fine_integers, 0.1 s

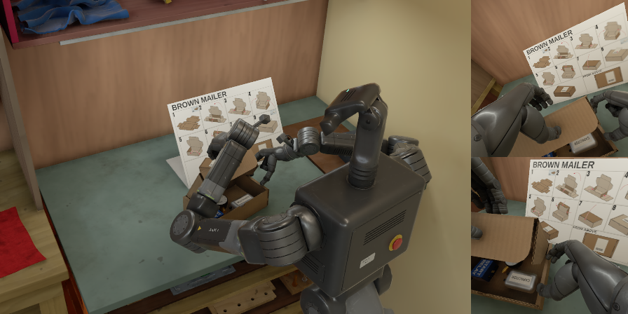R 482 -104 935, -2 58 -82, 100 -4 -6, 53, tips 17 12 124, 24 80 126, 6 80 125, -10 41 66, -21 39 59. L 499 1 1048, 9 -22 -97, -99 -9 -7, 47, tips 15 -14 124, 21 -76 125, 4 -76 125, -12 -77 122, -28 -79 109. Base. Camera -618 865 2097, 63 -50 -59, -60 -80 3
48242,-10375,93519,-19079,-17994,-5509,5302,1658,1234,12439,2359,8035,12558,622,8037,12547,-967,4050,6568,-2120,3918,5939,49935,116,104753,22182,-20495,3294,4732,1477,-1354,12438,2117,-7574,12548,380,-7598,12524,-1229,-7672,12167,-2776,-7896,10904,0,0,0

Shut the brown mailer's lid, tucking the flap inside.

48036,-10459,92666,-19150,-18116,-5495,5284,636,1216,12375,2369,8005,12495,622,8032,12551,-968,4025,6499,-2100,3919,5914,46430,-221,101401,23631,-22272,6090,4570,1277,-1554,12438,2121,-7588,12550,384,-7600,12521,-1209,-7640,12172,-2766,-7900,10901,1,-15,-3
